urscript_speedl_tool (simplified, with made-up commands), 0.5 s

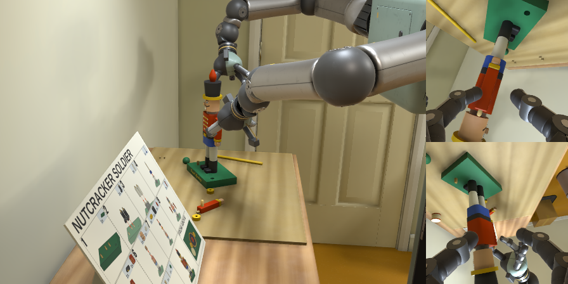R 54 359 1509, 2 74 -67, 99 -11 -10, 44, tips 0 -31 144, 23 98 134, 0 30 147, -23 102 129. L 30 406 1302, -31 59 75, -82 24 -52, 32, tips 0 25 144, 23 -95 136, 0 -25 146, -23 -95 136. Base. Camera 590, 1 32 95, 100 -2 0

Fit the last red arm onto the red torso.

right: speedl(in_tool([0.048, 0.066, -0.077, 0.57, 0.30, 0.41]), a=5)
right: rq_move(164)
right: set_thumb([0.000, 0.003, 0.002])
right: set_index([0.000, 0.004, -0.004])
right: set_middle([0.000, -0.002, 0.000])
right: set_ring([0.000, 0.000, 0.000])
left: speedl(in_tool([0.071, 0.070, -0.025, -0.07, 0.55, -1.15]), a=5)
left: rq_move(188)
left: set_thumb([0.000, -0.003, 0.001])
left: set_index([0.000, -0.009, -0.010])
left: set_middle([0.000, 0.003, 0.001])
left: set_ring([0.000, -0.009, -0.010])
set_base([0.000, 0.000, 0.000])
